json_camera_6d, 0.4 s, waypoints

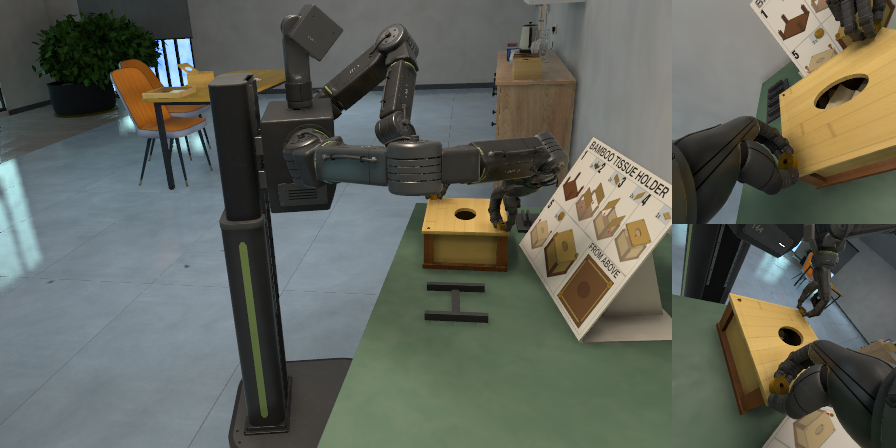R 366 1 1242, 6 93 37, -37 -33 87, 17, tips 13 24 104, 21 54 105, 6 54 105, -8 33 52, -17 33 47. L 248 -75 1452, 6 93 38, -99 10 -8, 17, tips 13 -26 104, 20 -56 106, 5 -57 105, -8 -34 51, -18 -33 46. Base. Camera 592, -6 -93 -37
{"right": {"position": [0.366, 0.001, 1.242], "rotation": [-0.928, 0.191, -0.319, -0.366, -0.325, 0.872], "gripper": 0.017, "thumb": [0.013, 0.024, 0.104], "index": [0.021, 0.054, 0.105], "middle": [0.006, 0.054, 0.105], "ring": [-0.008, 0.033, 0.052], "little": [-0.017, 0.033, 0.047]}, "left": {"position": [0.248, -0.075, 1.452], "rotation": [0.111, 0.368, -0.923, -0.992, 0.095, -0.081], "gripper": 0.017, "thumb": [0.013, -0.026, 0.104], "index": [0.020, -0.056, 0.106], "middle": [0.005, -0.057, 0.105], "ring": [-0.008, -0.034, 0.051], "little": [-0.018, -0.033, 0.046]}, "base": [0.000, 0.000, 0.000]}

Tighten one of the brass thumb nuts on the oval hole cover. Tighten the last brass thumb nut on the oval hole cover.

{"right": {"position": [0.365, 0.001, 1.242], "rotation": [-0.976, -0.021, 0.218, 0.210, -0.370, 0.905], "gripper": 0.002, "thumb": [0.014, 0.042, 0.098], "index": [0.019, 0.046, 0.102], "middle": [0.005, 0.045, 0.102], "ring": [-0.008, 0.033, 0.050], "little": [-0.017, 0.033, 0.045]}, "left": {"position": [0.247, -0.076, 1.453], "rotation": [-0.459, 0.353, -0.816, -0.887, -0.123, 0.445], "gripper": 0.002, "thumb": [0.014, -0.041, 0.099], "index": [0.019, -0.046, 0.102], "middle": [0.005, -0.049, 0.103], "ring": [-0.008, -0.034, 0.049], "little": [-0.018, -0.033, 0.044]}, "base": [0.000, 0.000, 0.000]}
